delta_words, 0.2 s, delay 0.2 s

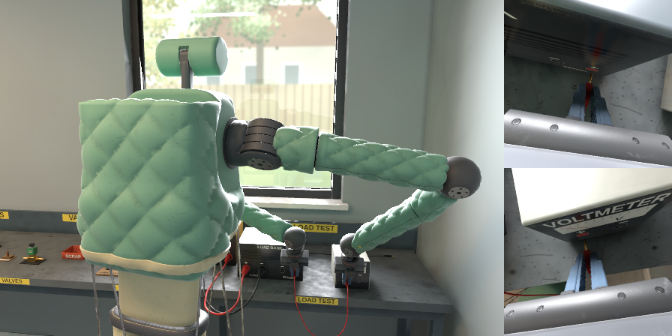R 383 706 1493, 5 89 45, 99 0 -11, 10. L 182 707 1570, 6 89 44, 99 0 -15, 10. Base. Camera 762, 0 16 99, 100 0 0

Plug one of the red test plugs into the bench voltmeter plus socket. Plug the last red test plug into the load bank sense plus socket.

R away 3 close 10 L right 1 away 10 tipaway 0 close 10 B500500500
